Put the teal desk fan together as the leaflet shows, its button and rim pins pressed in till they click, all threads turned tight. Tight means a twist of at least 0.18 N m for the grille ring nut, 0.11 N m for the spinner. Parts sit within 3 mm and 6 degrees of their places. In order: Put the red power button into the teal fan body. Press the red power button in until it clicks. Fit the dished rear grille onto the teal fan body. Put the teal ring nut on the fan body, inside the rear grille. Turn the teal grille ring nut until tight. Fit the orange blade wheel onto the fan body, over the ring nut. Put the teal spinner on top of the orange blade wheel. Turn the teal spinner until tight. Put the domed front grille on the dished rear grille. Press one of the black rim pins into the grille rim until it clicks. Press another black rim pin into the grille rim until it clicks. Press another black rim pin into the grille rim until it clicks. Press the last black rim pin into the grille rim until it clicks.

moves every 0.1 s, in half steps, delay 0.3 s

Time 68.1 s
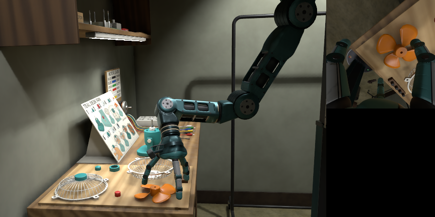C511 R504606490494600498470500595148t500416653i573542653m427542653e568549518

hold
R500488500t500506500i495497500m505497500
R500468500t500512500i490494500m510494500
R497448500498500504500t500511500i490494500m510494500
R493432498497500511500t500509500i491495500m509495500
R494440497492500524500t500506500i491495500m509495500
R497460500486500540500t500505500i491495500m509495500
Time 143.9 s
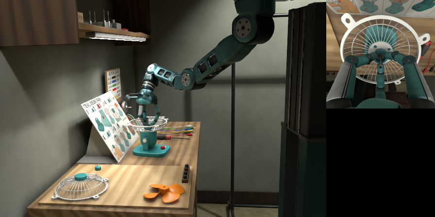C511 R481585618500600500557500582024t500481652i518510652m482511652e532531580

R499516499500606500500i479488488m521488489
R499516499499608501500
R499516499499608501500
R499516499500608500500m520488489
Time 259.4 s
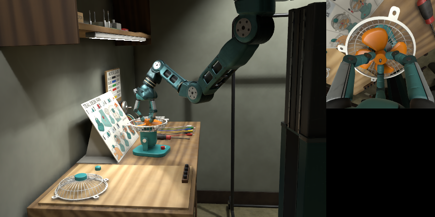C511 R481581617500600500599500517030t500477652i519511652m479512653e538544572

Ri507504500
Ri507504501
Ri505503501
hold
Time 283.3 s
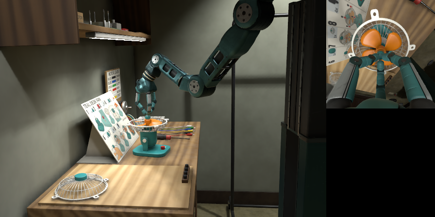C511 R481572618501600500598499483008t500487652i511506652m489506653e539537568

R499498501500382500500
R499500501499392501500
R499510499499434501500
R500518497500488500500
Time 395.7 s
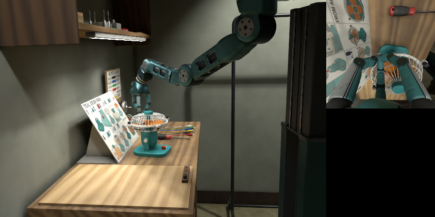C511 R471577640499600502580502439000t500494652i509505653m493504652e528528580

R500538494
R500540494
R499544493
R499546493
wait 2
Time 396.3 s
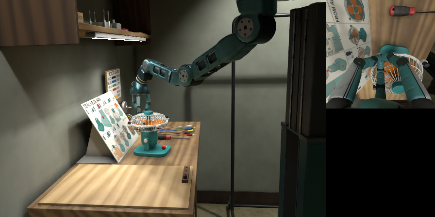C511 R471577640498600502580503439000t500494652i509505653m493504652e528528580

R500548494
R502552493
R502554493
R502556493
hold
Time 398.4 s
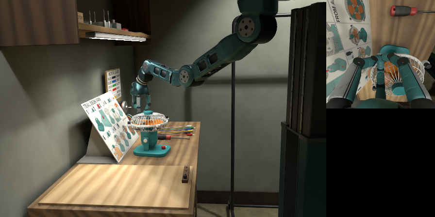C511 R471578640497600503580504440001t500494652i510506654m493504652e529529579

R505558493t500503499i493496497m505497498
R503548494t500501500i499500500m501500500
R502538496t500499500i501500500m499500500
R500528497t500498500i502501500m498501500
R500518497t500497500i502501500m498501500
R499506499t500497501i503502501m497501500
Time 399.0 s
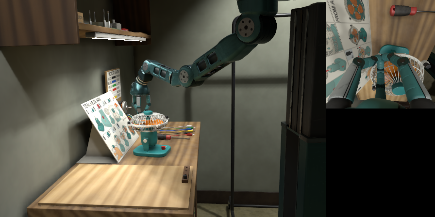C511 R471578640498600503580503440001t500493652i510506653m493504652e528529579

R499496501t500490501i507504501m493504500
R499488501t500484501i512507500m490506500
R499484501t500488500
R500484500t500495500i503502499
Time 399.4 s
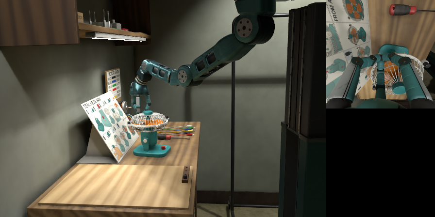C511 R471578640500600501580501439006t500491652i512507652m490506652e528528580

Rm498501500
R500498500t500501500i498499500
Ri498499500
hold
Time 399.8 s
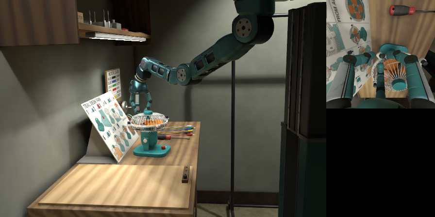C511 R470575640500600500580500439030t500477652i522513652m481511652e528527580

R500500500
R501488499
R501472499501500501500
R500456500
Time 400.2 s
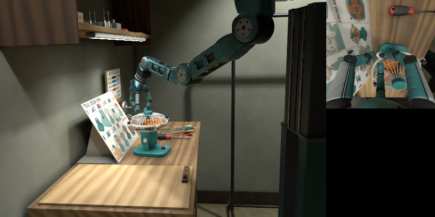C511 R470575640500600500580500439028t500477652i520511652m481511652e528527580

R499448499503496497500
R497452497518476484500
R497466494534452472500
R497476494541442465500
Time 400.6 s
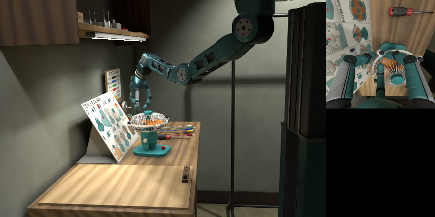C511 R471569640499600501580501439028t500478652i519511652m481511652e527526580

R499480493542440463500
R500484494542440463500
R500486497540440463500
R500486497540440463500
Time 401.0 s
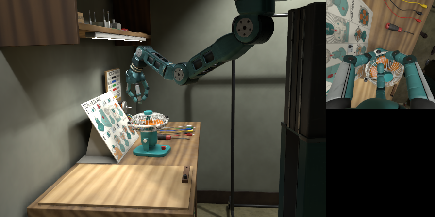C511 R471561640514596524594495465028t500478652i519511652m481511652e524527576

R502488496540438463500
R502492496541438462500
R503492497541440462500
R503492497538440462500
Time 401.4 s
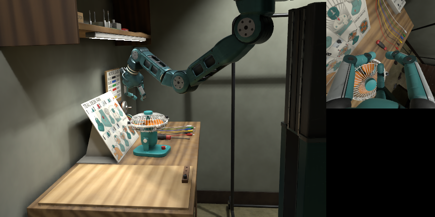C511 R471557640519578560596473505028t500478652i519511652m481511652e523534568

R504492499538440462500
R504494502540440461500
R504496502537440460500
R504496502537440460500
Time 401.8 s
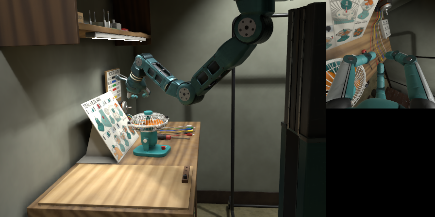C511 R471554640503552585574441533028t500478652i519511652m481511652e528545561

R504496502537438460500
R504498502538438459500
R504498502538438459500
R503498503536440459500
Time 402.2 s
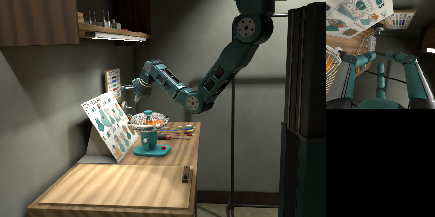C511 R471552640478532592540417539028t500478652i519511652m481511652e536553558

R503498503534440457500
R503500503534438457500
R501500504534438457500
R501500504534438457500
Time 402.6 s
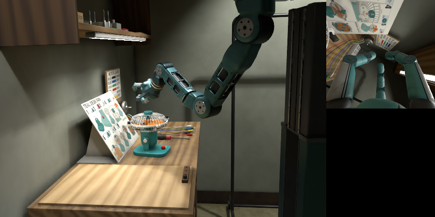C511 R471551640441519578492402518028t500478652i519511652m481511652e544556558

R501500504534438457500
R500502503533438456500
R500504503533440456500
R500504503533440456500
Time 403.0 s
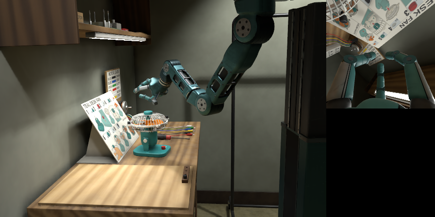C511 R471551640419525554463408487028t500478652i519511652m481511652e546554564

R500504503533440456500
R497504503531438455500
R497506503530438453500
R496508501530440453500
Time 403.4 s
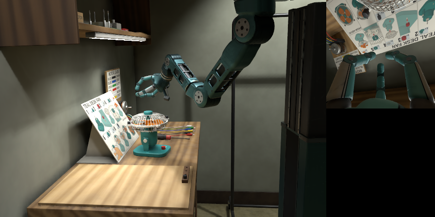C511 R471552641413544522452431446028t500478652i519511652m481511652e544548572

R497510500530442456500
R497508500524452464500
R499506499520464471500
R499506499516470477500
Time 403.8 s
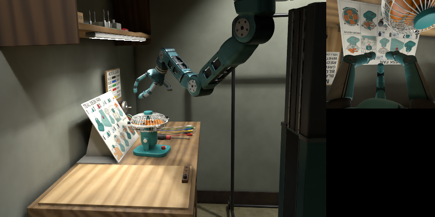C511 R471555641432573495470466411028t500478652i519511652m481511652e538537580

R499506499514470476500
R497506500514470476500
R497508500515472478500
R497508500511478482500
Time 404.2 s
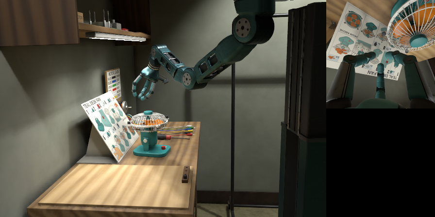C511 R471557640452587490492484402028t500478652i519511652m481511652e533531581

R499504499509482486500
R499502499508484488500
R500504500506486489500
R500506500506486489500
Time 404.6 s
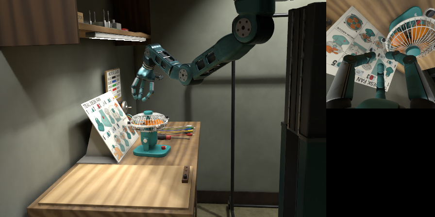C511 R471559640472595490513494401028t500478652i519511652m481511652e529527581

R499506499508484488500
R496506498508484488500
R497504500508486488500
R500504500505488490500
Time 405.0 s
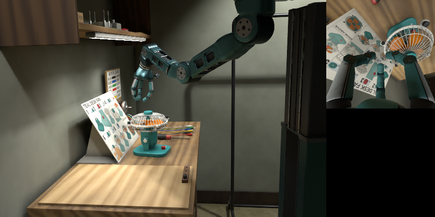C511 R471560641482598492524497403028t500478652i519511652m481511652e527525581

R501504499505490493500
R499504499505492493500
R499504499503492494500
R499510499503492494500
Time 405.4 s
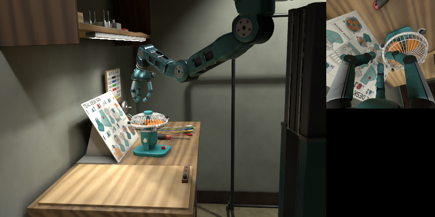C511 R471561641491599496534499406028t500478652i519511652m481511652e525523580

R500518500503494494500
R500522500503494494500
R500524500503494494500
R500528500502496496500
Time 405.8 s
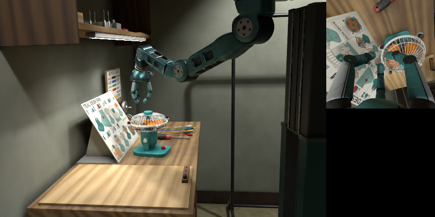C511 R471562640496600498541500409028t500478652i519511652m481511652e524523579

R500532500
R500520500
hold
R500500500
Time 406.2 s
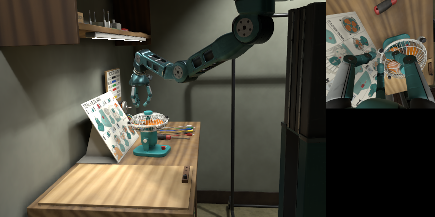C511 R471568641500600500544500410028t500478652i519511652m481511652e524524579

hold
hold
R500506500
R500514500
hold
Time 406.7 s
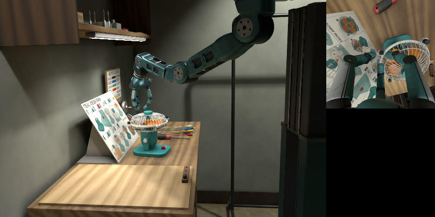C511 R471571641500600500544500410028t500478652i519511652m481511652e524525578

hold
R500500500
hold
R501502499
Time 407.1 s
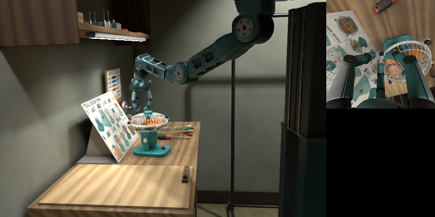C511 R471573641500600500544499410028t500478652i519511652m481511652e524525578

R500512500500498500500
R500522500
R501524501
R501522501
R500516500
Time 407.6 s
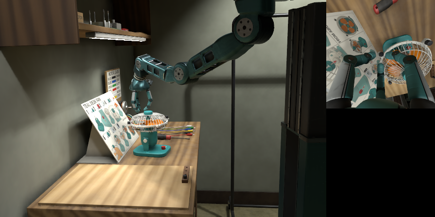C511 R471574641500600500545500411028t500478652i519511652m481511652e524526578

R499512499
R499506499501498501500
R500504500
R500502500500500500500
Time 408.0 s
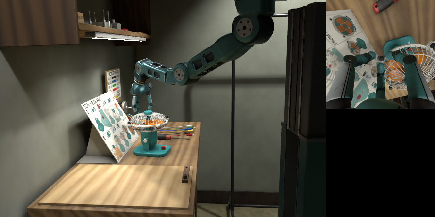C511 R471578641500600500545499411028t500478652i519511652m481511652e525526578

R500498500
hold
hold
Rt500502500i498499500m502499500
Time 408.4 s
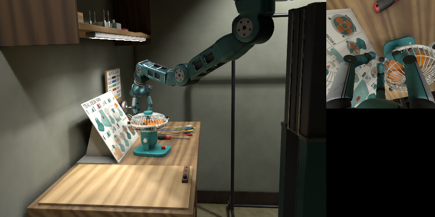C511 R471580641500600500546500411028t500478652i519511652m481511652e525527578

Rt500505500i496498500m504498500
hold
Rt500505500i496498500m504498500
Rt500505500i496498500m504498500
R501500499t500505500i496498500m504498500
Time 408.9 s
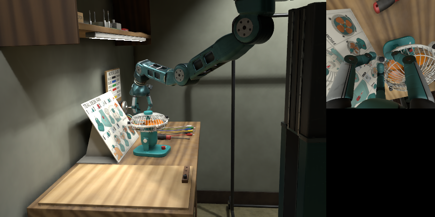C511 R471579641500600500546500411024t500480652i518510652m482510652e525527578

Rt500505500i500500499m501500500
Rt500505500i500500499
Rt500505500
Rt500502498i495497498m506497497
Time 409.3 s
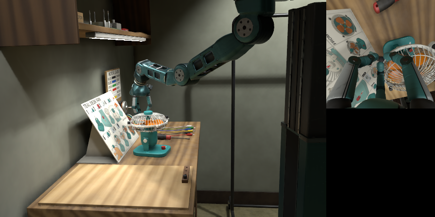C511 R471579641500600500546500411016t500485652i515508653m485508653e525527578

Ri493496498m508496497
Rt500502498i493496498m508496497
Rt500502499i495497498m506497497
hold
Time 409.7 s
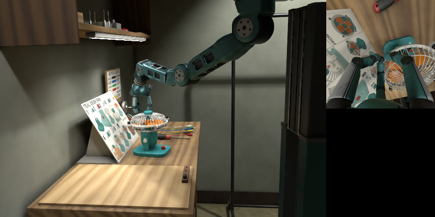C511 R471579641500600500546500411013t500490653i515508652m485508653e525527578

R501502499500498500500i495498498
Ri495498498m506497498
Ri495498498m506497498
hold
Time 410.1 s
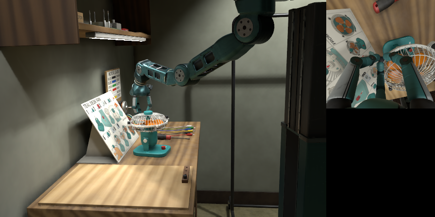C511 R471579640500600500546500411012t500489652i514508652m486508653e525527578

R501502499
R501502499500498500500
Rt500503499i494497497m507497497
Ri494497497m507497497
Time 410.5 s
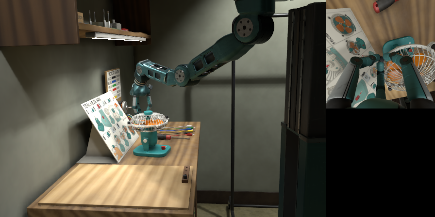C511 R471579640500600500547500411011t500489652i514508652m487508653e525528577

Ri494497497m507497497
Ri494498498m507497497
hold
hold
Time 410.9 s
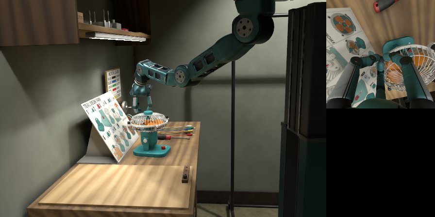C511 R471579640500600500547500412011t500490652i513508652m487508653e526528577

R500500500
R499500499
R496500498t500502499i494498497m507498497
R496498498i494498498m506498498
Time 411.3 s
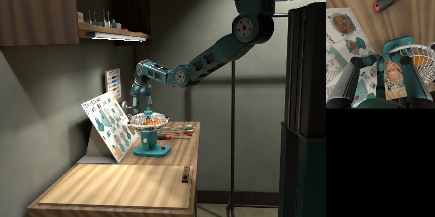C511 R472579640500600500547500412011t500490652i513508653m487508653e526528577

R494498497i494498498m506498498
R493498498i494498498m506498498
R493500498i494498497m506498497
R493500498i494498497m505499497
R493500498i494498497m505499497
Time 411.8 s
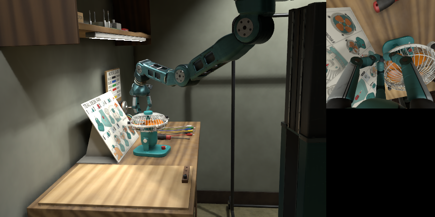C511 R471579640500600500547500412011t500489652i514508653m487507653e525528577

Ri493497497m505499498
R496502498i493497497m504499498
Ri494497498m504499499
Ri494497498m504499499
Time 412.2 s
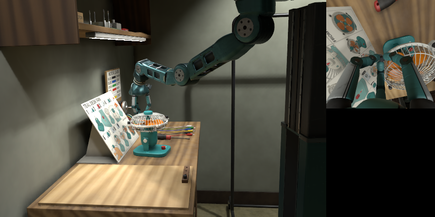C511 R470578640500600500547500412010t500489652i514508652m488507652e524527577

Ri494497498m504499499
Rm504500498
Ri493497497m504500498
Rt500504499i491495496m506499498
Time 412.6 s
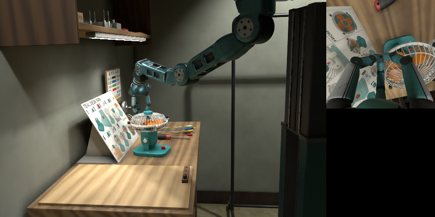C511 R470578639500600500547500412010t500489652i514508652m488507652e524527577

R499502499t500507497i487493494m510497496
R500502497500498500500i487493493m510497495
Ri487493493m511497495
R500502497m510497495
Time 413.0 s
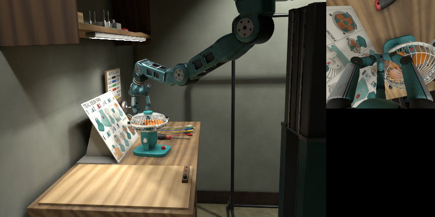C511 R470578639500600500547500412010t500490652i514508652m488507652e524527577

Rm510497495
Rm510497495
Rt501507496m510497495
Rm510497495
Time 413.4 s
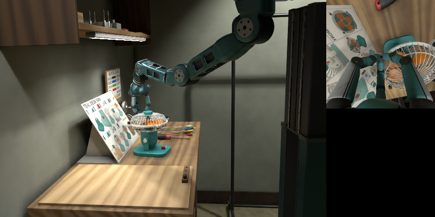C511 R470578639500600500548500412009t500490652i513508652m489506652e525527577

Rm510497495
Rm510497496
Rt500505498i491495496m508498497
Rt500502499i497498499m503499499
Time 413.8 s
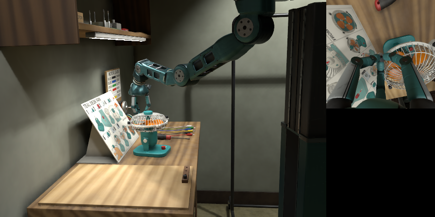C511 R470579639500600500548500412008t500490651i513508652m489506652e525527577

R499502499t500499500i501500500m499500500
R499502499t500499500
Rt500498500i501501500m498501500
Rt500498500
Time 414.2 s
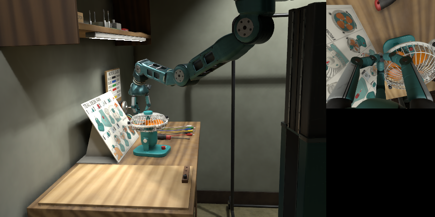C511 R470578639500600500548500412009t500490652i514508653m489507652e525527577

Ri501501500
Ri501500499
hold
R500498500
